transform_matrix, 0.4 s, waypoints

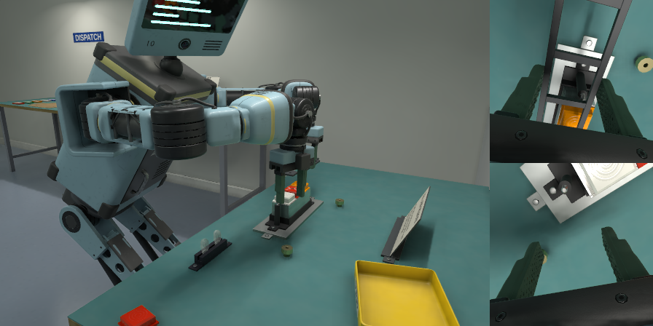R 536 -159 114, 0 -1 -100, 56 83 -1, 63. L 528 107 123, 1 0 -100, 97 -24 1, 56. Base. Camera 668 -997 442, -28 92 -28, 96 29 0
right matrix: -0.832 0.555 -0.003 0.536 0.555 0.832 -0.014 -0.159 -0.005 -0.013 -1.000 0.114; gripper: 0.063
left matrix: 0.244 0.970 0.007 0.528 0.970 -0.244 -0.002 0.107 -0.001 0.007 -1.000 0.123; gripper: 0.056
base: 0.000 0.000 0.000

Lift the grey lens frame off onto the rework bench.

right matrix: -0.188 0.982 -0.005 0.526 0.982 0.188 -0.012 -0.079 -0.011 -0.007 -1.000 0.114
left matrix: 0.243 0.970 0.006 0.534 0.970 -0.243 -0.001 0.202 0.001 0.006 -1.000 0.117; gripper: 0.052
